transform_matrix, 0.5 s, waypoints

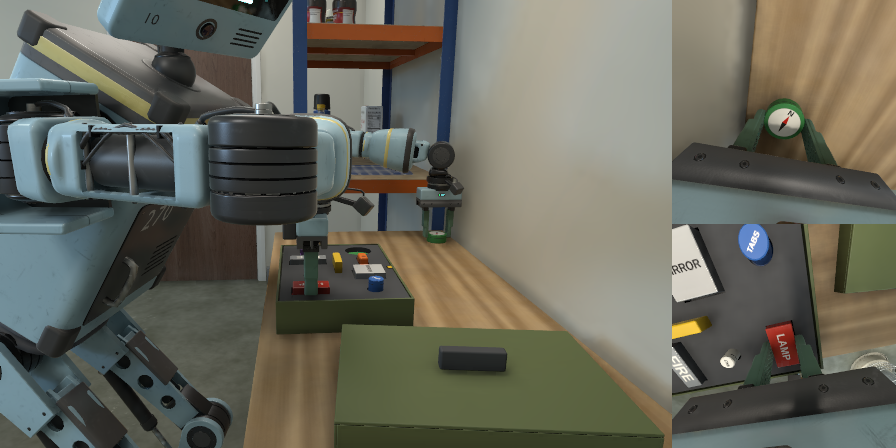R 375 -66 66, -1 -1 -100, 20 -98 1, 31. L 627 473 25, 0 0 -100, -98 -20 0, 51. Base. Camera 499 -786 341, -11 97 -23, 99 12 1
right matrix: 0.980 0.201 -0.006 0.375 0.201 -0.980 -0.007 -0.066 -0.008 0.006 -1.000 0.066; gripper: 0.031
left matrix: 0.199 -0.980 0.002 0.627 -0.980 -0.199 -0.004 0.473 0.004 -0.001 -1.000 0.025; gripper: 0.051
base: 0.000 0.000 0.000

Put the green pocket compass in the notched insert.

right matrix: 0.979 0.204 0.002 0.384 0.204 -0.979 -0.001 -0.074 0.001 0.001 -1.000 0.089; gripper: 0.035
left matrix: 0.204 -0.979 -0.006 0.624 -0.979 -0.204 0.005 0.427 -0.006 0.005 -1.000 0.075; gripper: 0.049
